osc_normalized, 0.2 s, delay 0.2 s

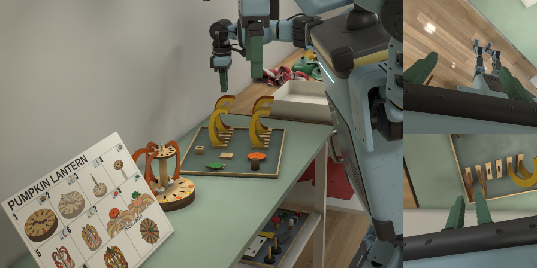R 350 -724 176, -1 1 -100, 19 98 0, 19. L 322 288 531, 0 0 -100, 0 -100 0, 110. Base. Camera 407 1362 812, 1 -93 -36, -100 0 -5

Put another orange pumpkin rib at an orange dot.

[-0.001, -0.001, -0.073, 0.000, 0.000, 0.000, 0.65, 0.000, 0.000, 0.000, 0.000, 0.000, 0.000, -1.00, 0.000, 0.000, 0.000]
